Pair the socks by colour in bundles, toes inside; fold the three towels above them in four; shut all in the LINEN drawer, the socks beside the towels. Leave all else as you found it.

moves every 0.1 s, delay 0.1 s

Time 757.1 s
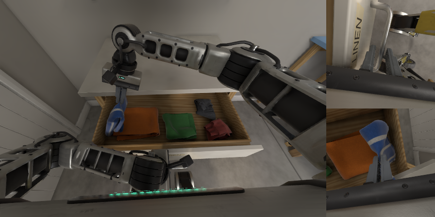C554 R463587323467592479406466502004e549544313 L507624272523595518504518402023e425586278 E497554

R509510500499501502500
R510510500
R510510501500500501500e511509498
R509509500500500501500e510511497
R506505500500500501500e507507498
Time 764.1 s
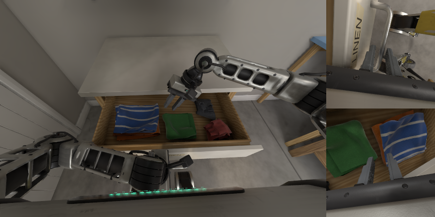C554 R509598324454587486412453503027e598554298 L507624272523595518504518402023e425586278 E497554

hold
hold
hold
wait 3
R508496501500500498540 L500500505502500500500
R516492502501499497540 L500500510503501500500
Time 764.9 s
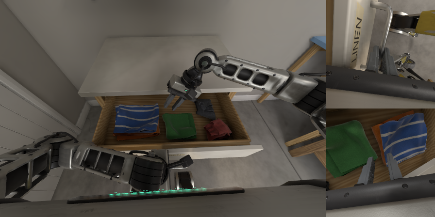C554 R509598324454588486411454503027e598554298 L507625272523595518505518402010e425586278 E497554

R519491502502499496540 L499500514504501500500
R518491502501500496540 L499500513505501500500
R518490503501500496540 L499500513505501501500
R518491503502500496514 L500500513505501501500
R518491502502500497500 L500500514505501500500
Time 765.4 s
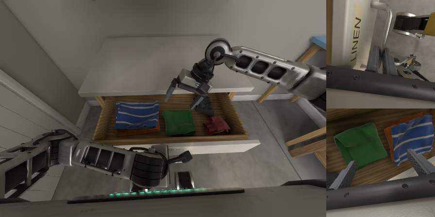C554 R519593325461591488408460501110e603549297 L507624278523594524504524403010e425585279 E497554

R518491502501499497500 L500500513505501500500
R518491502501499496500 L500500513505501500500
R518491503501500496500 L500500513505501500500
R518491502501500496500 L500500513505501500500
R519491502501499496500 L500500513505501500500
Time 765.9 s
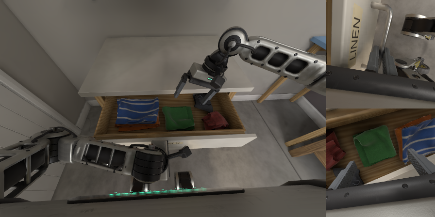C554 R529588327467594490406467499110e608545294 L507624284522592531504531405010e424584280 E497554

R518491503502499497500 L500500513505501500500
R518491503502500497500 L500500513505501500500
R518491502501500496500 L500500513505501500500
R517492502501500496500 L500500513505501500500
R511495502 L500500509
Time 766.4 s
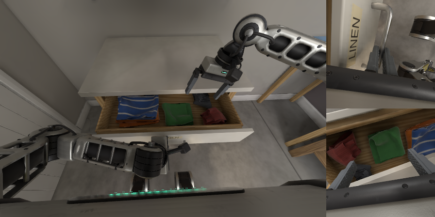C554 R539582328473596493404473498110e612541291 L506624290522590538504538408010e424583282 E497554

L500500504502501500500
hold
hold
hold
R507499500501500498500 L500500507502501500500
R514498501501500496500 L500499513504501500500
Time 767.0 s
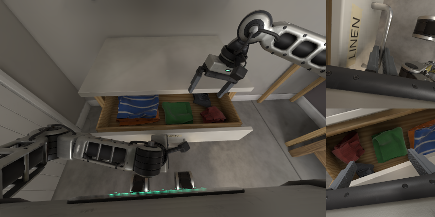C554 R542582328475597493403474498110e613540290 L506624291522589540504540408010e423582282 E497554

R517497501501499495500 L500499517505501500500
R517497501501499496500 L500499517505501500500
R517496500501500496500 L500499517505501500500
R517496501501500496500 L500499516505501500500
R517497501501500496500 L500499516505501500500
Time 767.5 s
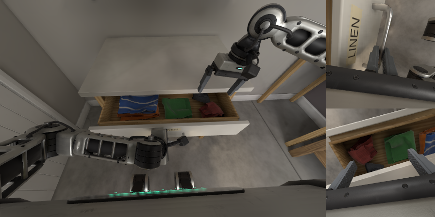C554 R551580328483598496402483497110e616538287 L506624299522586546504546411010e422581283 E497554

R517497501501500495500 L500499516505501501500
R516497501501500495500 L500499517505501501500
R516497501501500496500 L500499516505501500500
R517497501501500496500 L500499516505502500500
R517496501501500496500 L500499516505502500500e499494505
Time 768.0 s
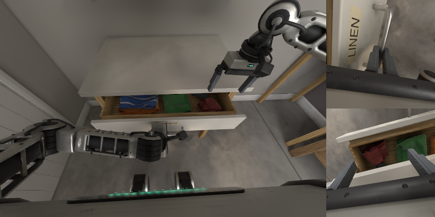C554 R560578329491600498401491496110e618536284 L506624306522583552504553415010e422579284 E497554

R517496501501500496500 L500499516505501500500e499494505
R517497501501500495500 L500499516505501500500
R517497500501500495500 L500499516505501500500
R516497501501499496500 L500499516505501501500
R513497501 L500499518504501501500
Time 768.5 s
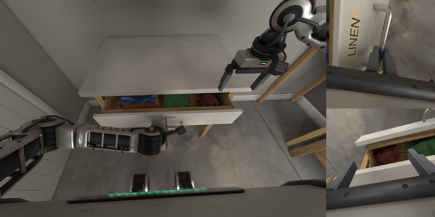C554 R570576329499600500400499496110e621535280 L505624314522578558504559419010e421577286 E497554

R509498501 L501499520503501500500
R507498501 L501499520503502500500
R508498500 L501499520503502500500
R508498500 L501499520503501500500
R507498501 L501498519503501500500
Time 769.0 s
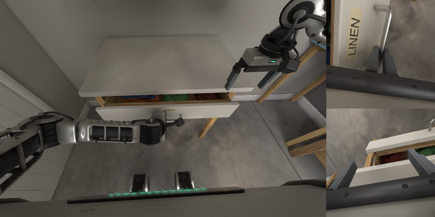C554 R575575329500600500400500495110e623534278 L505624324521576561503562422010e421576288 E497554

R507498501 L501498519503502500500
R508499500 L501498520503502500500
R508499500 L501498520503501500500
R507498501 L501498520503501500500e502494506
R507498501 L501498520503501500500e502493507
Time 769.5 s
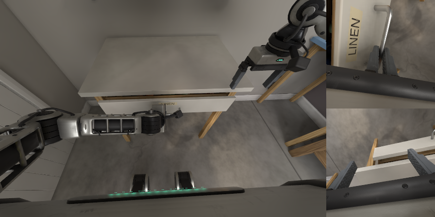C554 R579574329500600500400500495110e624533275 L505624334521574564503565424010e422574289 E497554

R507499500 L501498519503502500500
R505499500 L502498512
L502498505502501500500
L502498501
hold
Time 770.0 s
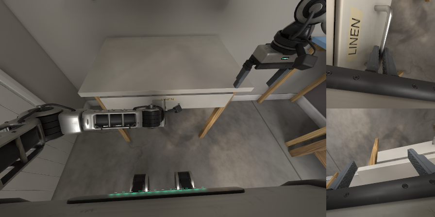C554 R581573330500600500400500495110e625533274 L504624340521572566503567426010e423572291 E497554

hold
L502498502
L502498504
L502498506501502500500
L502498506
L502498506
L502498506
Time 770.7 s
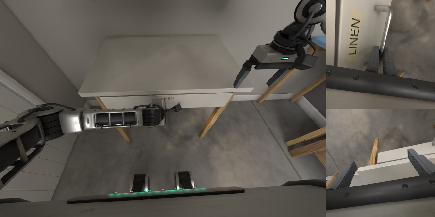C554 R581573330500600500400500495110e625533274 L504624341521572566503567426010e423571292 E497554

L502498506
L502498505
L502497505
L502497505
L502497504
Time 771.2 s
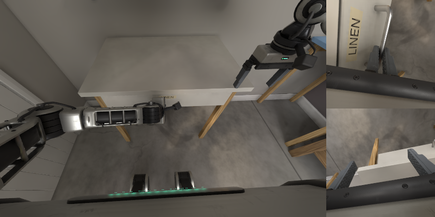C554 R581573330500600500400500495110e625533274 L504624343521572566503567426010e423571292 E497554

L502497503
hold
hold
L500500500500500500500
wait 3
L500500500500500500514
hold
hold
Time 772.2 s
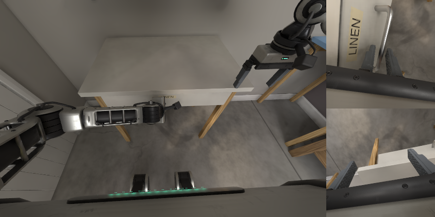C554 R581573330500600500400500495110e624533274 L504624344521572566504567426024e423571292 E497554

hold
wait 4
L500493496501502500500
L498486492
L496485490
L497486489
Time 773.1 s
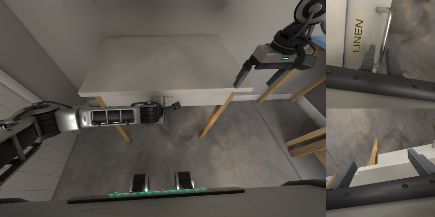C554 R581573330500600500400500495110e625533274 L503620341522572566502567426024e421570292 E497554

L497487488
L496488489
L497492493
hold
hold
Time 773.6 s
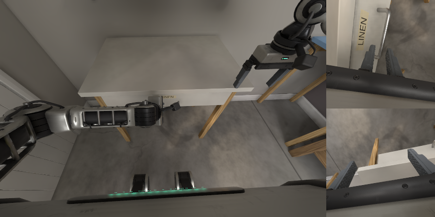C554 R581573330500600500400500495110e625533274 L502614336523572566502567426024e418569291 E497554

hold
L495491492500500500540
L489482484500500500540
L486478482500500500540
L486478482500499501540
L487479482500499501535e488490499
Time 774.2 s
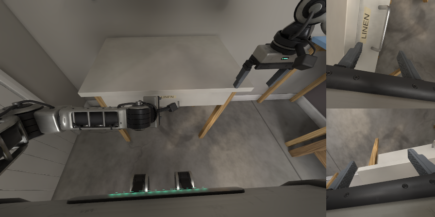C554 R581573330500600500400500495110e625533274 L498608331523572566502567426075e413567290 E497554

L487479482
L486479482
L487481483499499500500
L493488490
hold
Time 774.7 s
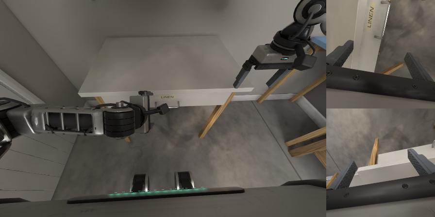C554 R581573330500600500400500495110e625533274 L490596320521572566503567426110e407562289 E497554

hold
hold
L500500500
hold
hold
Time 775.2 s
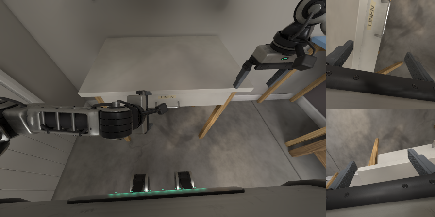C554 R581573330500600500400500495110e625533274 L490595320521572566503567426110e407562289 E497554

hold
hold
hold
hold
hold
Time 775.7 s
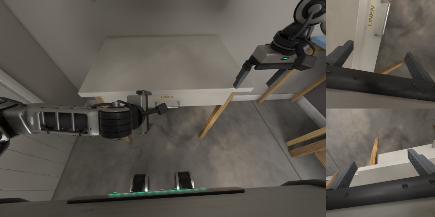C554 R581573330500600500400500495110e625533274 L490595320521572566503567426110e406562289 E497554

done
